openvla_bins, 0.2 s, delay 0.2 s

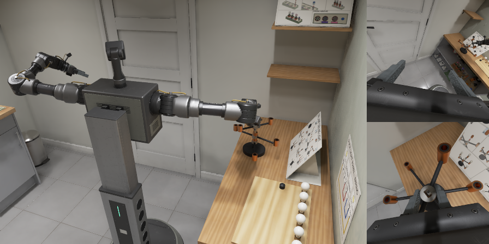R 466 20 1862, 46 39 80, 77 28 -58, 37. L -674 -327 1975, 79 27 55, 48 30 -83, 110. Base. Camera 1186, -5 -86 -50

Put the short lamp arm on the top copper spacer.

129 137 134 128 128 129 66 128 128 128 128 128 128 255 128 128 128
